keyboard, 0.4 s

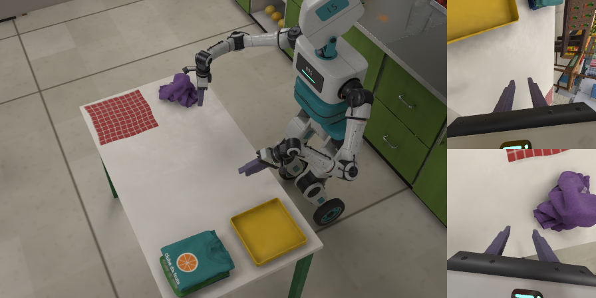R -131 1661 1706, -12 99 -2, -10 0 100, 62. L 82 1634 1227, -74 67 2, -66 -72 -22, 36. Base. Camera 2557, 0 77 64, 100 1 0

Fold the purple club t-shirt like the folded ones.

R> a12 r1 w24 e19 l1 z9
